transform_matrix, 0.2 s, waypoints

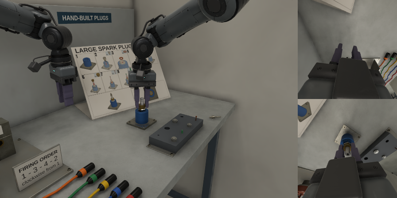R 438 -224 80, -1 0 -100, -5 -100 0, 25. L 440 40 112, 0 0 -100, -85 -52 0, 33. Base. Camera -300 -93 387, 91 -19 -36, -20 -98 1
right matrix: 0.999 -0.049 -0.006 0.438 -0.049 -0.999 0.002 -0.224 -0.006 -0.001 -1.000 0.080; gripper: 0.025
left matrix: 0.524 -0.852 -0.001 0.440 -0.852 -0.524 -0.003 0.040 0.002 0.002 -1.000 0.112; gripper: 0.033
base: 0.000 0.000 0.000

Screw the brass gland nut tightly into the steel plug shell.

right matrix: 0.885 -0.467 0.003 0.439 -0.467 -0.885 0.001 -0.224 0.002 -0.003 -1.000 0.080; gripper: 0.020
left matrix: 0.524 -0.852 -0.001 0.441 -0.852 -0.524 -0.003 0.040 0.002 0.002 -1.000 0.112
